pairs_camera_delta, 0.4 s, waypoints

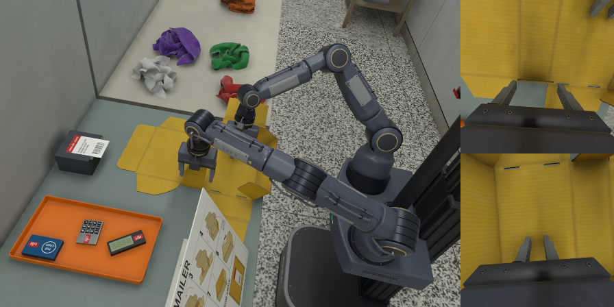R 24 8 1282, -17 88 45, -98 -20 3, 25. L -108 69 1152, -11 66 74, 98 21 -4, 85. Base. Camera 958, 11 -67 -73

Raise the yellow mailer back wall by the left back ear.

R: position x=-1 y=+10 z=+11 rotation rx=+0.4 ry=+0.1 rz=-0.4 | L: position x=+5 y=+19 z=-4 rotation rx=-0.5 ry=-0.2 rz=+0.2 grip=+25 | base forward=+0 left=+0 turn_left=+0.0
